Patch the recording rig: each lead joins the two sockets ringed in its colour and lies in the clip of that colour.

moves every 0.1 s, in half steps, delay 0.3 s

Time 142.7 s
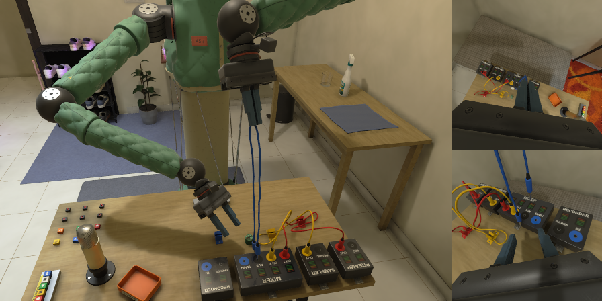C534 R506680404558564449434500425044e363608479 L516580389518585450405501468002e601516501

hold
hold
hold
hold
hold
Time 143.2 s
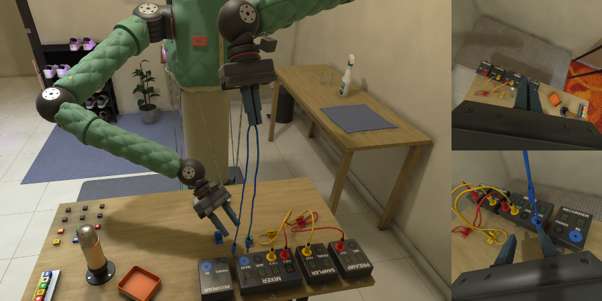C534 R506680404558564449434500425044e363608479 L516580390518585450405501468002e601516501

hold
hold
hold
hold
hold
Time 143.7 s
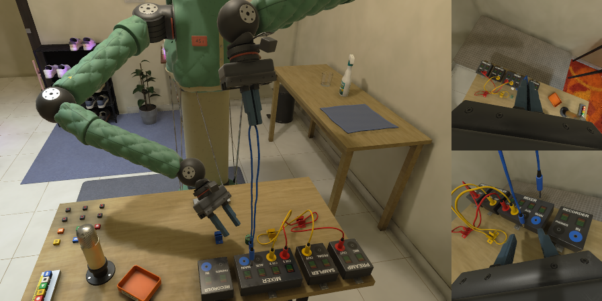C534 R506680404558564449434500425044e363608479 L516580390518585450405501468002e601516501

hold
hold
hold
hold
hold
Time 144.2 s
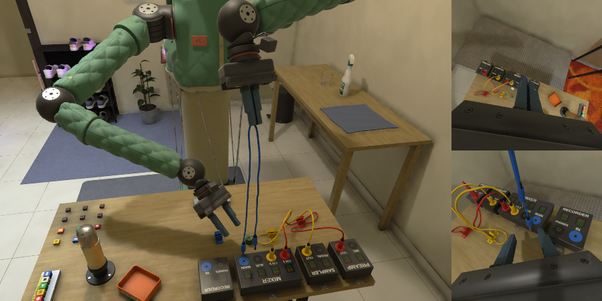C534 R506680404558564449434500425044e363608479 L516580389518585450405501468002e601516501

hold
hold
hold
hold
hold
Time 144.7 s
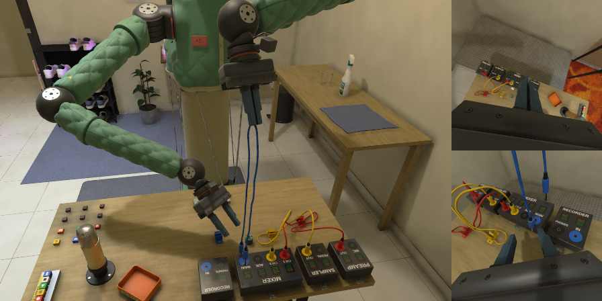C534 R506680404558564449434500425044e363608479 L516580389518585450405501468002e601516501

hold
hold
hold
hold
hold
